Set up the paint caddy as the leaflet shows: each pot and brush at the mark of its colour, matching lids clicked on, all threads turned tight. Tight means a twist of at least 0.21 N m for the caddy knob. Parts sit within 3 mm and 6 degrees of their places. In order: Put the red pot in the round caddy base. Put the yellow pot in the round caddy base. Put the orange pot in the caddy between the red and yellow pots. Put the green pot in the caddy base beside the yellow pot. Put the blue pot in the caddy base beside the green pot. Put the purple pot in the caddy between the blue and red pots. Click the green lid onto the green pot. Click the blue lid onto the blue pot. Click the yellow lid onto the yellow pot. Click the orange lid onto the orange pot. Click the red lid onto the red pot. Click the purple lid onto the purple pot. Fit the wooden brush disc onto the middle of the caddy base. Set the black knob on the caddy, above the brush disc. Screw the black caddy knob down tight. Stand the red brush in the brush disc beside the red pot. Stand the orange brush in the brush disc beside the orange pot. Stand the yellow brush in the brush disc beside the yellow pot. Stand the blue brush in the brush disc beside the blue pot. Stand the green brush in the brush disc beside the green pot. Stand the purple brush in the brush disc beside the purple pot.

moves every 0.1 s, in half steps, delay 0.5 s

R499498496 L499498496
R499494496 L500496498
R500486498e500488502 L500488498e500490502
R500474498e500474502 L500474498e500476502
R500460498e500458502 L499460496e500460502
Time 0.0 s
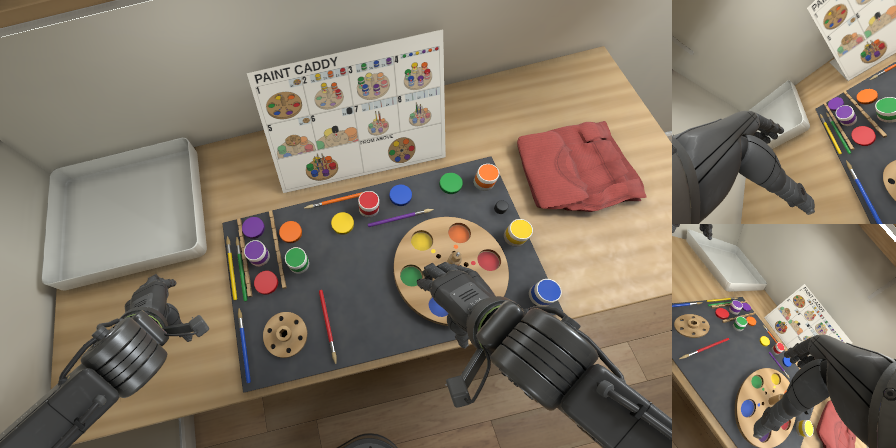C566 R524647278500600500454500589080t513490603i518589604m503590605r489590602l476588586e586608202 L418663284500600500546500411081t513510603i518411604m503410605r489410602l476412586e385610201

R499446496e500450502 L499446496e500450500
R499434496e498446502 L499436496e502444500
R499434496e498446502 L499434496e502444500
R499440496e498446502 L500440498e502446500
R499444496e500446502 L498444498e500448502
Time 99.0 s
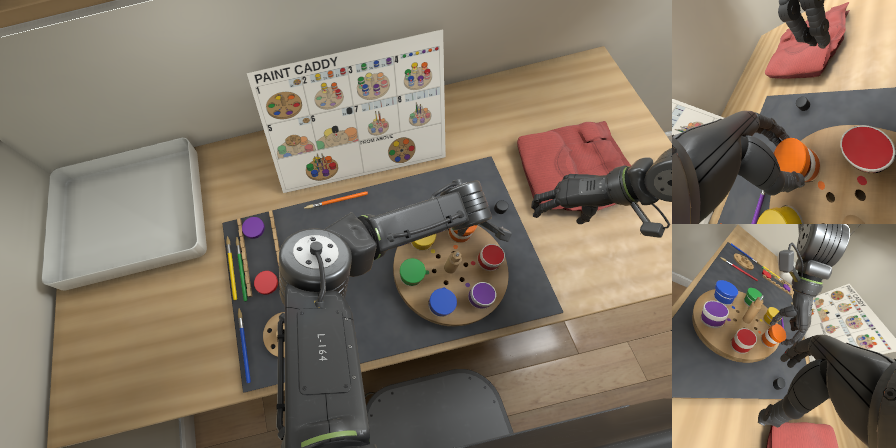C566 R591687330499600500405500530066t512500605i520579605m505579605r492534555l482533550e661623273 L550703336493598484454483413046t513488605i520430605m506430605r491464547l482465543e480630287

L495508493521500488500
L499514496516500491500
L500518498510500494500
L500520498
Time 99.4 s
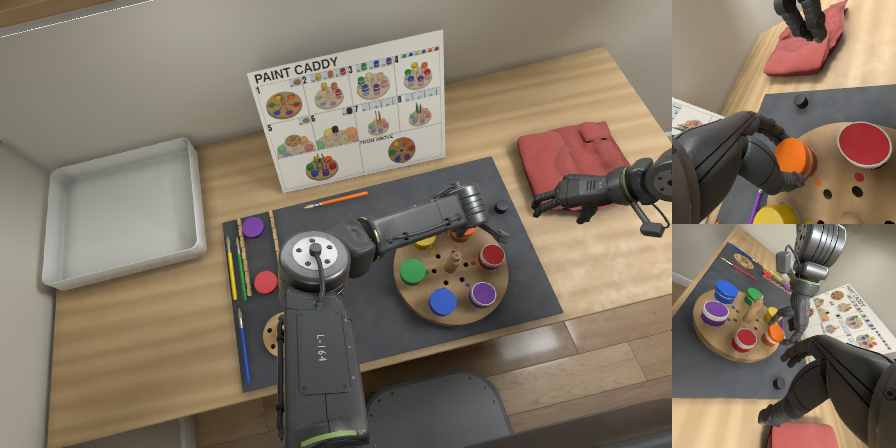C566 R591687330499600500405500530066t512500605i520579605m505579605r492534555l482533550e661623273 L550704335493599484454483413046t513488605i520430605m506430605r491464547l482465543e479630287

L498524498
L498524498
Lt505453480i498524495m498523493
L498510500
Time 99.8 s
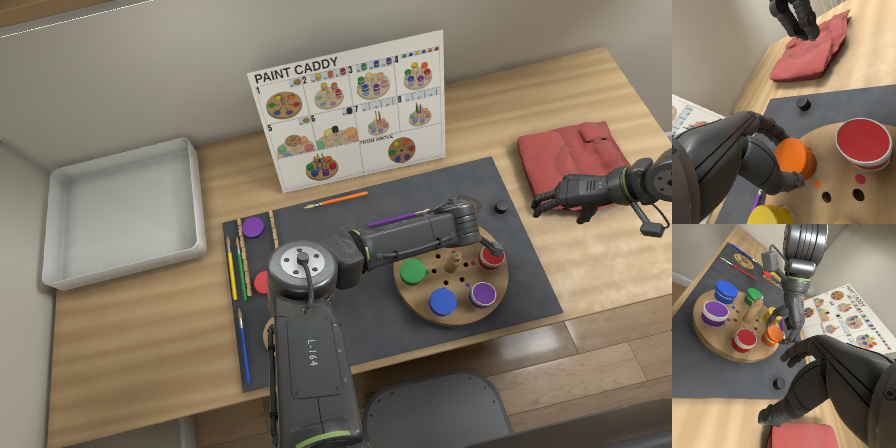C566 R590687330499600500405500530066t512500605i520579605m505579605r492534555l482533550e661623273 L549706334499600496454495412046t513488605i520430605m506430605r491464547l482465543e475634284

L497498497
L496490499e499488506
L496486499
L498484498
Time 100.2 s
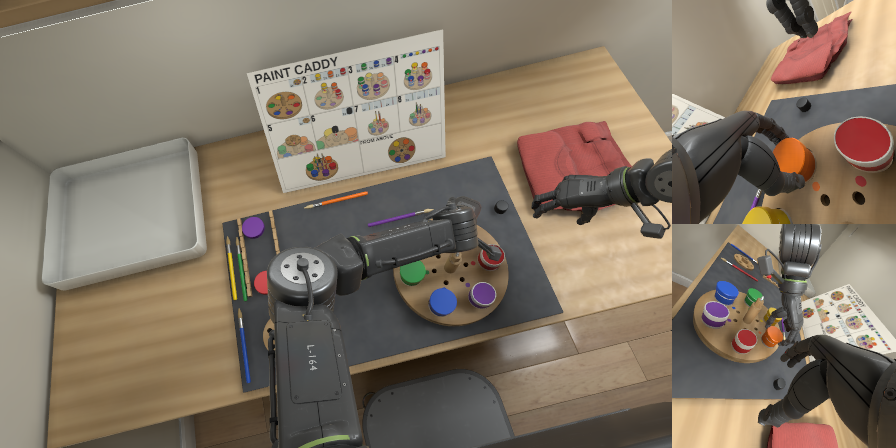C566 R591687330499600500405500530066t512500605i520579605m505579605r492534555l482533550e661623273 L550707334500600498454498411046t513489604i520431605m506430604r491464547l482465543e475635284

L499486496
hold
hold
hold
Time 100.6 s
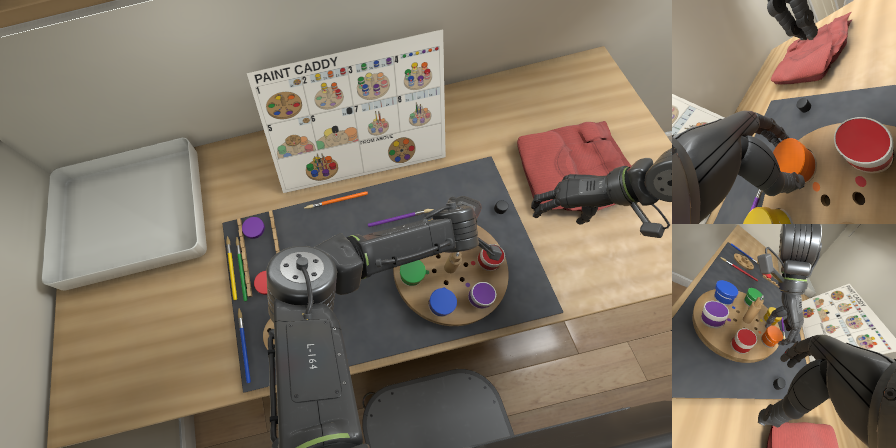C566 R591687330499600499405500530066t512500605i520579605m505579605r492534555l482533550e661623273 L550707334500600498453498411046t513489604i520431605m504430604r491464547l482465543e475635284

hold
L498504498t502474495i499512499m500512498
L498508498t500501500i500501500m500501500
L498510498i500499500m500499500
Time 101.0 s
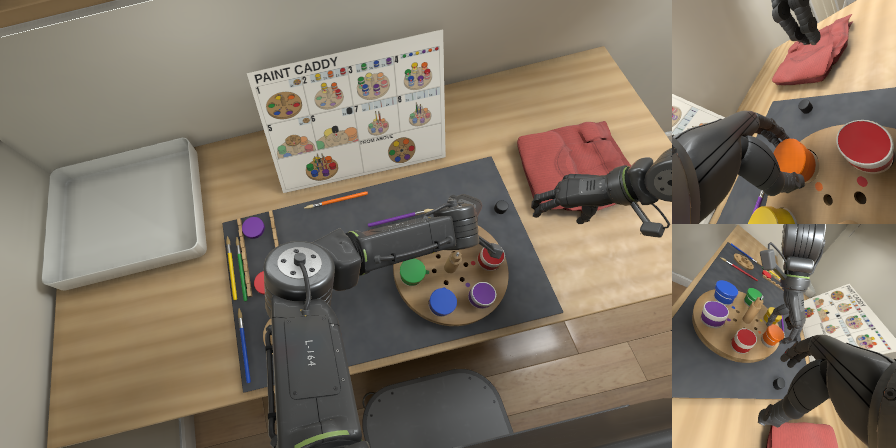C566 R591687330500600500405500530066t512500605i520579605m505579605r492534555l482533550e661623273 L549705334500600497454498411046t513489604i520431605m504430605r491464547l482465543e474633284

Lt500501500i500498500m500498500
L498500498i500498500m500498500
L498494498t500501500i500498500m500498500
L498482498t500509499i500493500m500492500r500501503l500501502
L495468497t500512499i500488500m501487500l501502503
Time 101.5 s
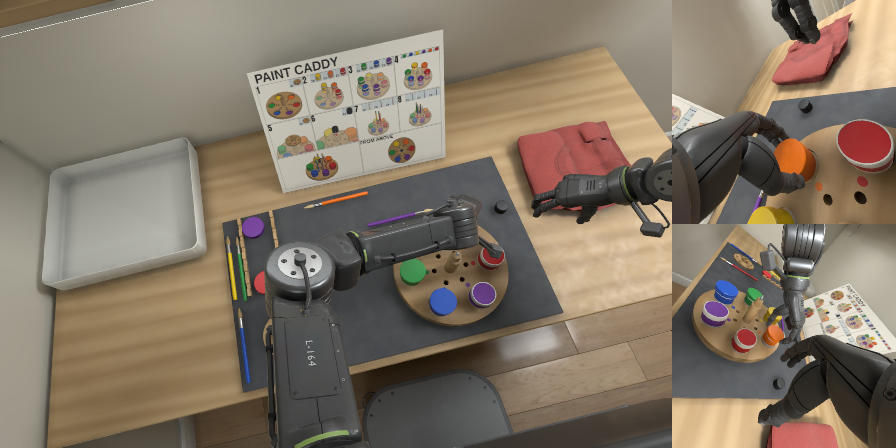C566 R591687330499600500405500530066t512500605i520579605m505579605r492534555l482533550e661623273 L549706334500600497454498411048t513491605i520431605m504430605r491464547l482465543e475634284

L471458492500498500500t500510500r500502506l501502505
L444458485500494500500t500504500m501495500r500500503l500500503
L409468478500490500500i500501500m500501500r500500503l500500503e418474480
L387480473500486500500m500503500e405478467
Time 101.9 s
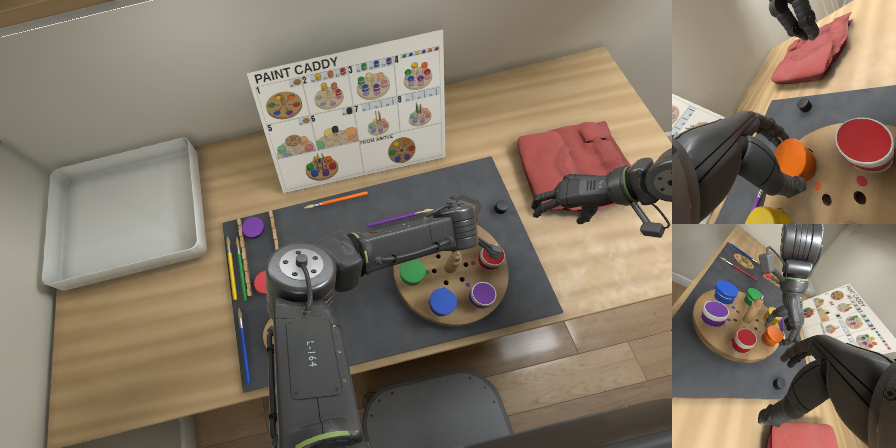C566 R591687330499600500405500530066t512500605i520579605m505579605r492534555l482533550e661623273 L549706335500600497454498411052t513492605i520428605m504427605r491464547l482465543e475634284

L372492469500484500500m500503500r500500502e399482455
L368502469500484500500l500500501e400488445
L366506468500482502500e405490438
L366510468500482502500r500501501e412490433
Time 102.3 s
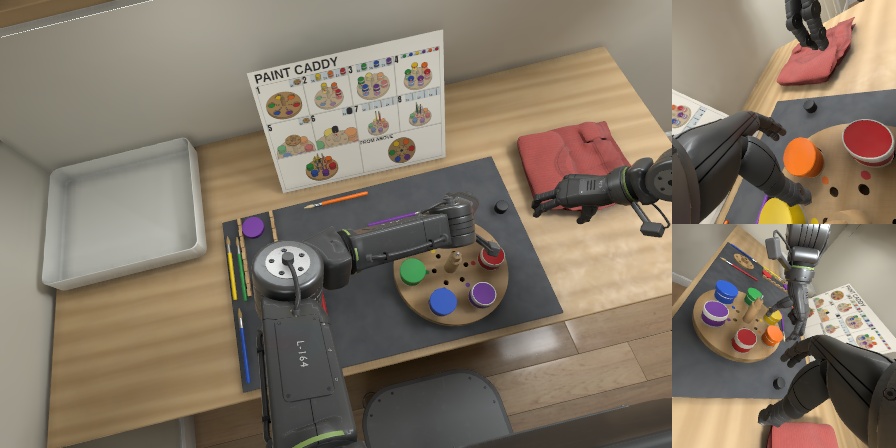C566 R591687330499600499405500530066t512500605i520579605m505579605r492534555l482533550e661623273 L547701334500600497454498411075t513504604i520417605m505415605r491466552l482467547e469631284

L366510468500480502500e418488428
L366510468500480500500e423488423
L366508468500478500500e429484423
L366508468502478500500e435480422
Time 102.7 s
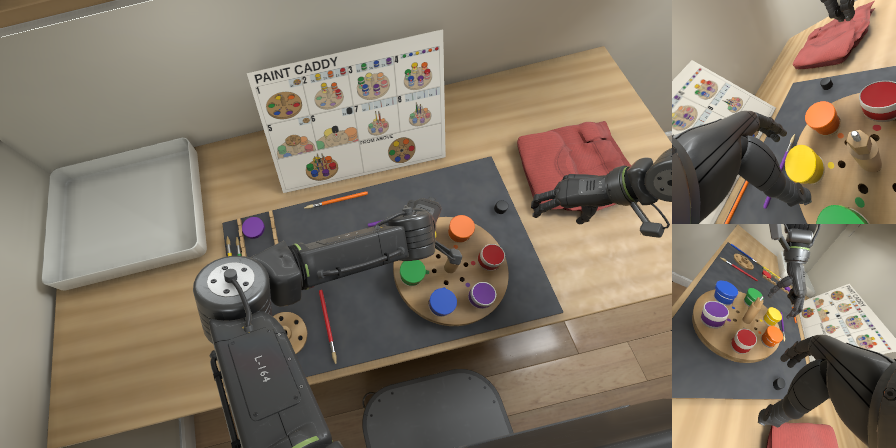C566 R590687330499600499405500530066t512500605i520579605m505579605r492534555l482533550e661623273 L526698329501600498463499407073t513503604i520418605m505418605r491465554l482467549e452628277

L366508468502478500500
L368508469502480502500
L368510469500480502500
L368510469500480502500
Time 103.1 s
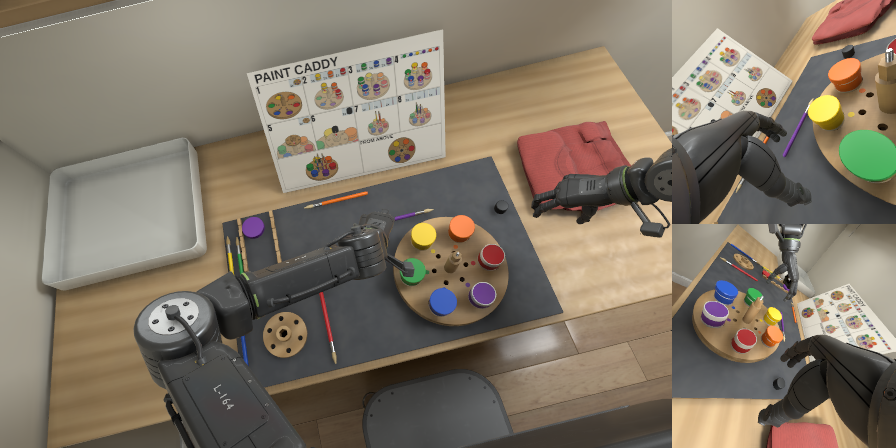C566 R591687330499600500405500530066t512500605i520579605m505579605r492534555l482533550e661623273 L503700324500600498473499404073t513503604i520418605m505418605r491466555l482467550e437626264

L368510469500482500500
L372512469502484500500
L381518472502486500500e480478451
L393522474500486502500e487486464
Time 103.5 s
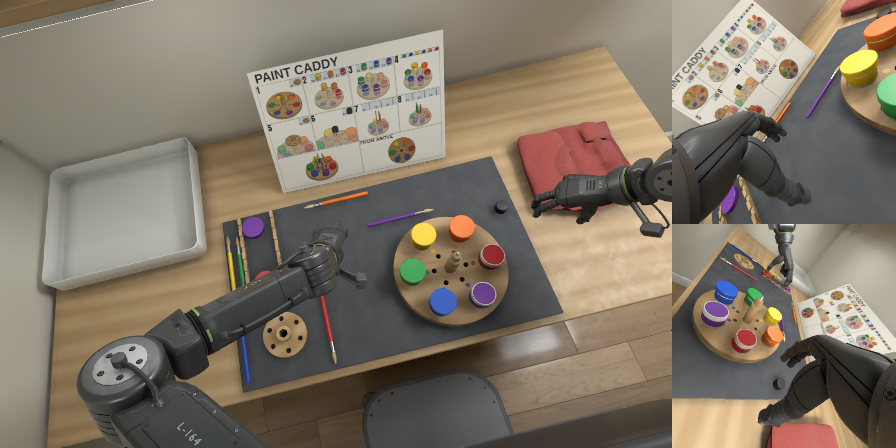C566 R590687330499600500405500530066t512500605i520579605m505579605r492534555l482533550e661623273 L480701319500600500486500401073t513503604i520418605m505418605r491466555l482467550e427623250

L414528481500490502500e493494476
L436532486500492500500e499506487
L461532489e502510498
L481528494
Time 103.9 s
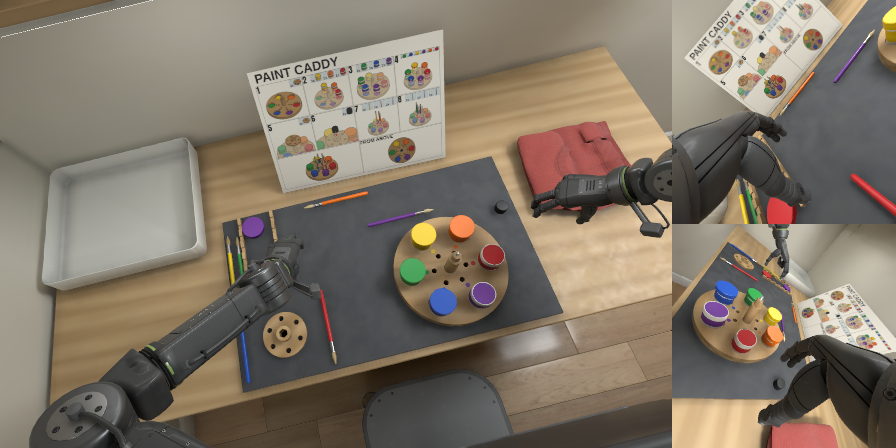C566 R590687330499600500405500530066t512500605i520579605m505579605r492534555l482533550e661623273 L457703314500600500497500400073t513503604i520418605m505418605r491466555l482467550e420620237

hold
L500508498
hold
hold
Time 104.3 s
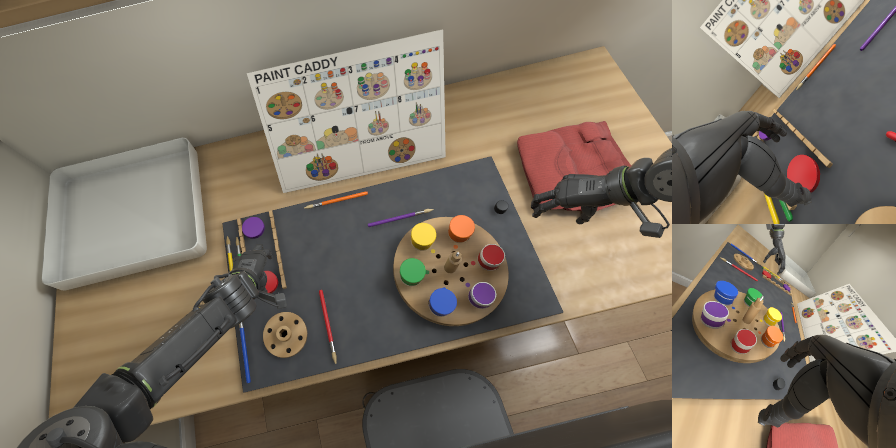C566 R590687330500600500405500530066t512500605i520579605m505579605r492534555l482533550e661623273 L441708311500600500503500400073t513503604i520418605m505418605r491466555l482467550e419618232

hold
hold
hold
L502498500
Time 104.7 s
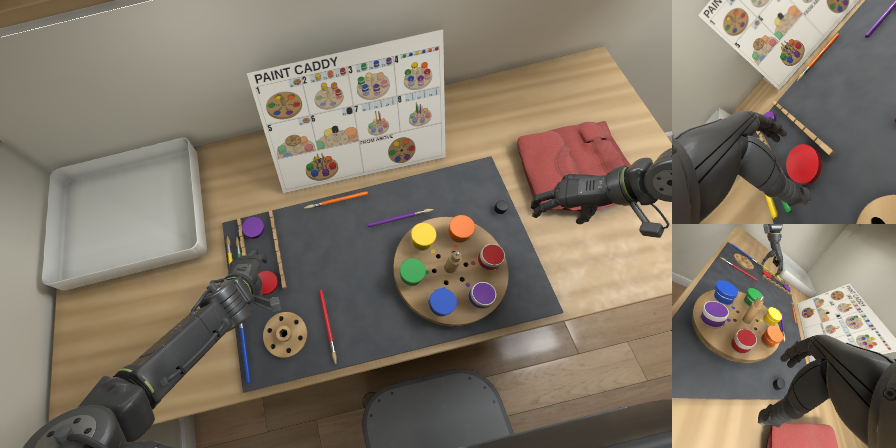C566 R590687330500600500405500530066t512500605i520579605m505579605r492534555l482533550e661623273 L439712310500600500504500400073t513503604i520418605m505418605r491466555l482467550e419620233

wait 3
L500514498t500495500i500503500m500503500
L502528498t500493500i500505500m500505500
L502538498t500493500i500505500m500505500
L502536498t500493500i500505500m500505500
L500528498t500493500i500505500m500505500
L500516498t500494500i500505500m500505500
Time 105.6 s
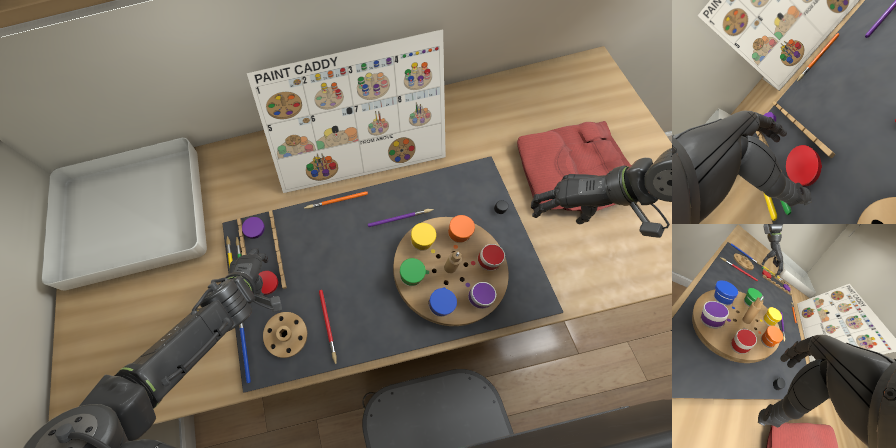C566 R590687330500600500405500530066t512500605i520579605m505579605r492534555l482533550e661623273 L439712311500600500504500400073t513503604i520418605m505418605r491466555l482467550e419620233

Lt500495500i500505500m500505500
Lt500500501i500505500m500505500
Lt500491500m500504500l501500500
Lt502472495i499512499m500511498r500500498l501500499
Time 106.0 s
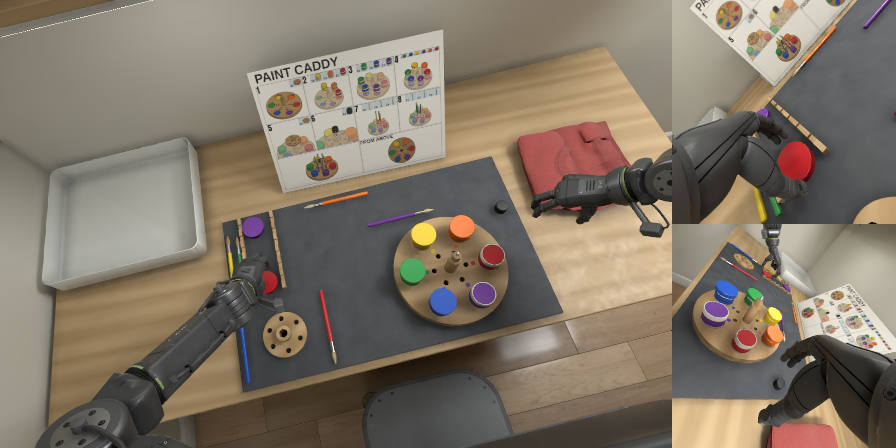C566 R590687330500600500405500530066t512500605i520579605m505579605r492534555l482533550e661623273 L439717311500600500504500400059t513495604i520424605m505424605r491466555l482467550e421623235

Lt504456485i498520497m500518495l501500498
Lt505453481i498523495m500522493r500500497
Li498526495m500524493l501500498
Lr500500498l500500498
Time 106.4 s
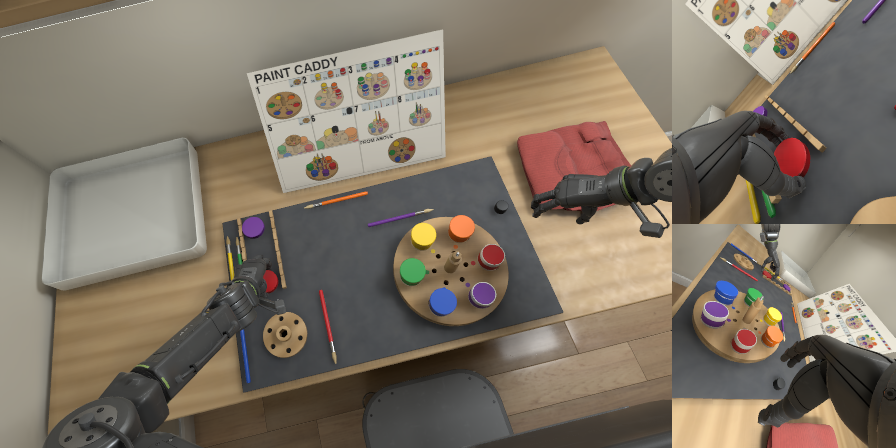C566 R590687330500600500405500530066t512500605i520579605m505579605r492534555l482533550e661623273 L439719311500600500504500400051t513492604i520429605m505429605r491466555l482467550e421625235

L500494498t506455480r500500498l500500498
L500480498r500500498l500500498
L500456498
L502430498500504500500m499524492r500499498l500499498
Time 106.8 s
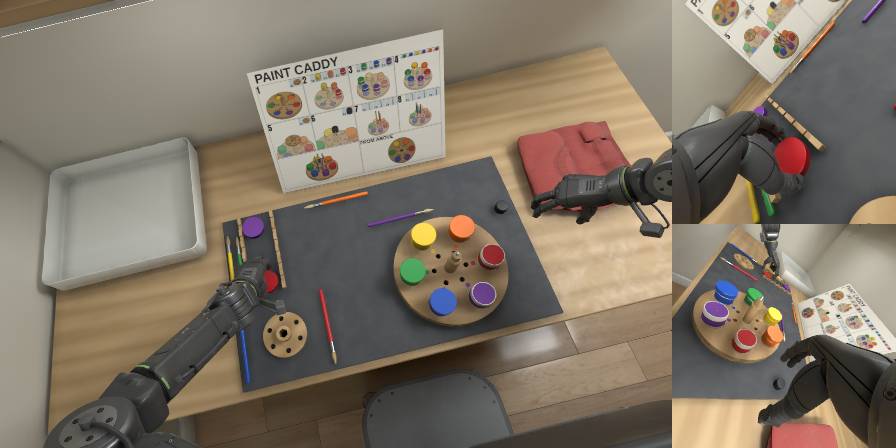C566 R590687330500600500405500530066t512500605i520579605m505579605r492534555l482533550e661623273 L439719311500600500504500400046t512488604i520429605m505430605r491466553l482467548e421625235

L506406499498506502500
L512388503498508502500
L523378505498510500500i497527494r500499498l500499499e485434482
L535374508496512499500e489446483
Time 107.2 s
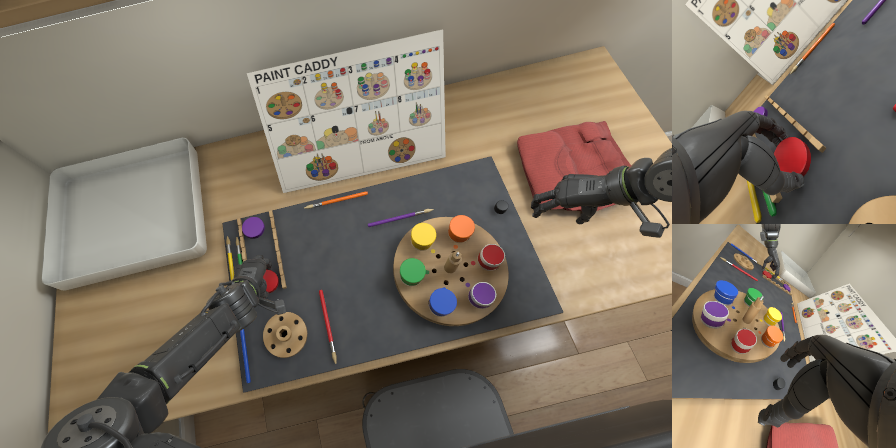C566 R590687330500600499405500530066t512500605i520579605m505579605r492534555l482533550e661623273 L439718311500600500504500400046t513488605i520429605m506430605r492467551l482467546e421624235

L554382514496512499500e496456501
L575398521496512501500
L596424529496514501500
L613456533494514501500
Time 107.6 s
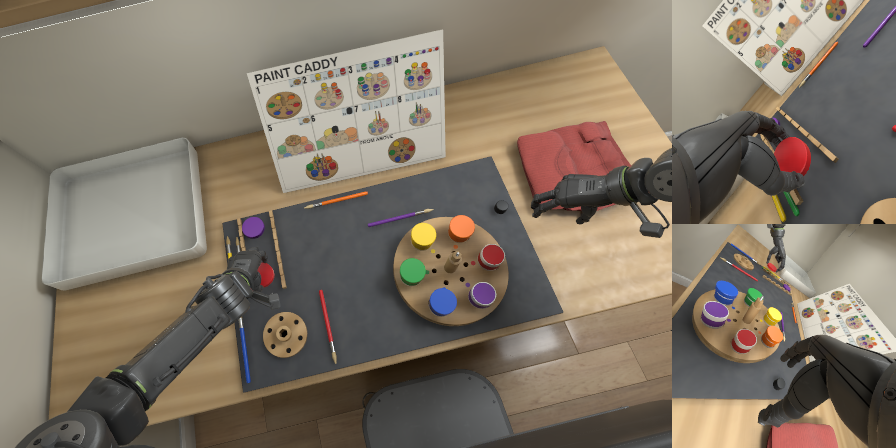C566 R590687330500600500405500530066t512500605i520579605m505579605r492534555l482533550e661623273 L440704311499600499502499400046t513488604i520429605m505430605r492466549l482466544e418616231

L623482537494514501500
L627500536496514499500e537508602
L630508535496514499500e546510606
L630510531496516499500e553512604
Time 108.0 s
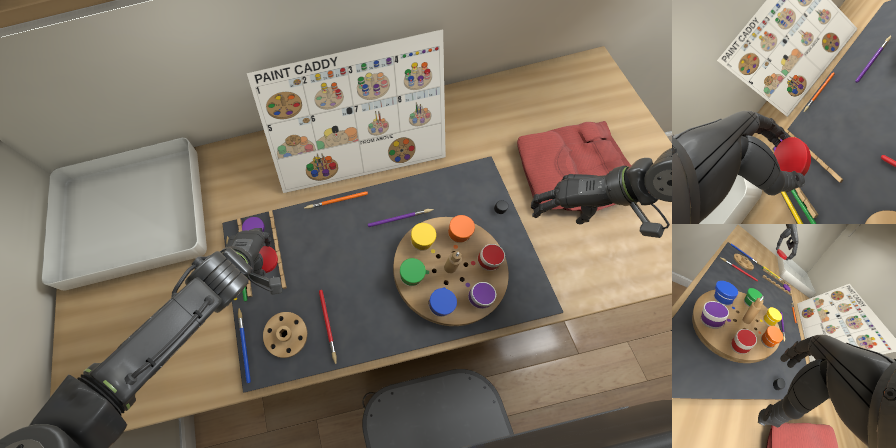C566 R590687330500600500405500530066t512500605i520579605m505579605r492534555l482533550e661623273 L448684313499600498495498400046t513488604i520429605m505430605r492465547l482465543e417608230

L631510527496516501500e558514599
L631512521498516502500e565518594
L632512515498514502500e572520590
L633512509496514499500e577518585
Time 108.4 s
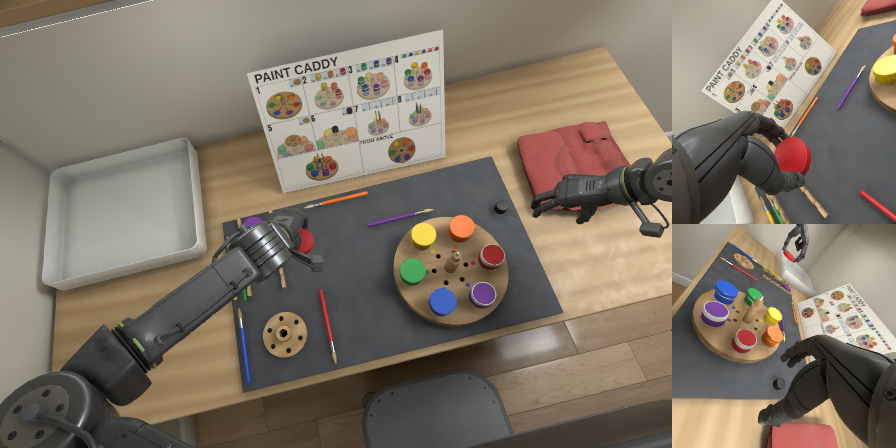C566 R590687330500600500405500530066t512500605i520579605m505579605r492534555l482533550e661623273 L468679320498600494487494401046t513488604i520429605m505430605r492465547l482465543e421608244

L634512503496514499500
L634512497496514499500
L633512491498514500500
L632510486498514500500e595522560
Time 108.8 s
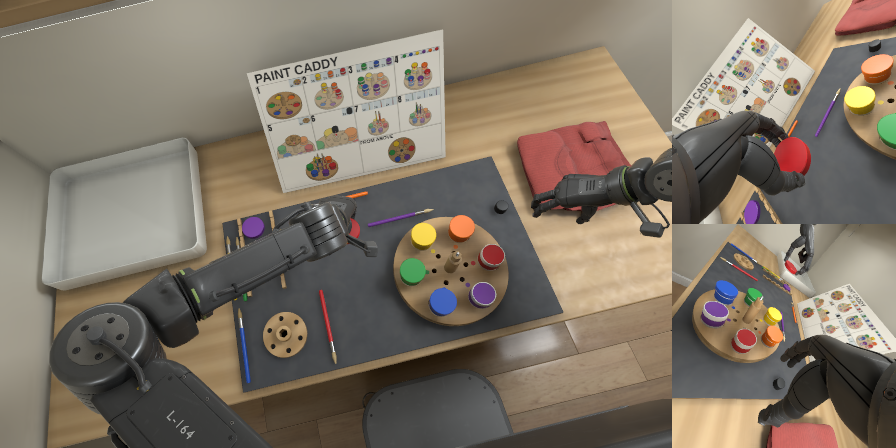C566 R590687330500600500405500530066t512500605i520579605m505579605r492534555l482533550e661623273 L490681325497600492478491403046t514488604i520429605m505430605r492465547l482465543e430610261

L631512480498514500500e600518555
L632512478498514500500
L628516475498512500500t503455480m500524493r500499500
L628522475498512500500
